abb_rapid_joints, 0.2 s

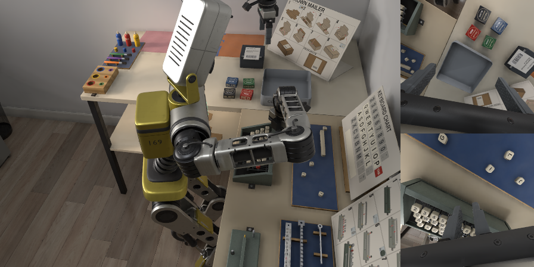R joints 105 14 -103 101 -77 78 58, 382 5 87, 0 0 -100, 44 -90 0, 20. L joints -13 129 26 88 128 -99 15, 388 392 316, 0 0 -100, 0 100 0, 110. Torso joints 376. Base. Camera 73 -932 1051, 1 73 -69, 99 -7 -7
T_ROB_R: MoveAbsJ [104.8,13.6,-103.4,101.0,-77.2,78.1,57.9], vmax, fine, tool0;
T_ROB_R: g_MoveTo 20.0;
T_ROB_L: MoveAbsJ [-12.6,129.2,25.9,87.9,128.2,-99.0,14.6], vmax, fine, tool0;
T_ROB_L: g_MoveTo 110.0;
Set_torso [375.8];
Set_base [0.0,0.0,0.0];

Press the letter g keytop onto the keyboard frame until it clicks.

T_ROB_R: MoveAbsJ [100.0,6.3,-102.5,85.3,-79.0,79.5,30.0], vmax, fine, tool0;
T_ROB_L: MoveAbsJ [-12.7,129.2,25.9,87.9,128.2,-99.0,14.5], vmax, fine, tool0;
Set_base [-0.1,-0.1,0.0];
